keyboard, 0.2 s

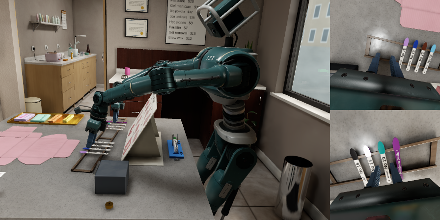R -283 503 1480, -10 100 1, 5 0 100, 28. L -296 449 991, -27 96 2, 6 0 100, 28. Base. Camera 547, 1 28 96, 100 -5 0

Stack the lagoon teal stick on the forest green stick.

R> f13
